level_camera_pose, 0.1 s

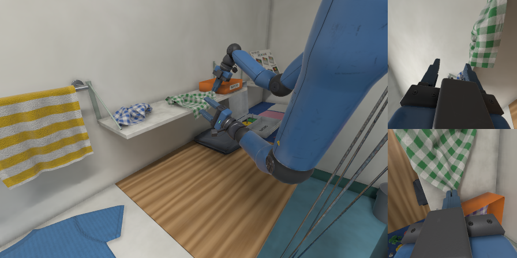R 107 227 1058, -44 88 16, -66 -44 60, 2. L 34 242 792, -67 -45 59, -33 89 30, 60. Base. Camera 1408, -3 41 91, 100 6 0
R527557515456588516434456560002 L509561448433455559467589530060 B500500500

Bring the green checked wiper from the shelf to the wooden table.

R527556514453586519435452559001 L509561449437447557460585536062
